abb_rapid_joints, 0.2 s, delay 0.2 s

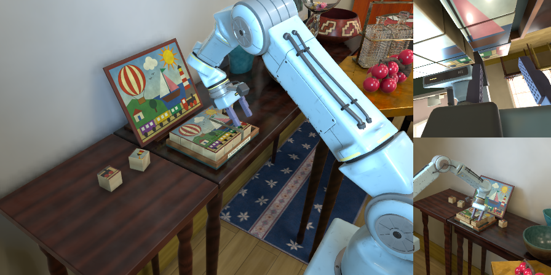R joints 11 52 -18 81 -31 96 -51, 516 -229 70, -57 -4 -82, -3 -100 7, 49. Torso joints 540. Base. Camera 104 513 595, 47 -68 -57, -82 -58 1
MoveAbsJ [10.9,51.6,-18.4,80.6,-31.5,95.7,-51.0], vmax, fine, tool0;
g_MoveTo 48.9;
Set_torso [539.7];
Set_base [0.0,0.0,0.0];

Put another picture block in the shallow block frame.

MoveAbsJ [9.1,48.9,-17.7,80.7,-31.6,96.7,-51.1], vmax, fine, tool0;
Set_base [0.1,0.0,0.0];
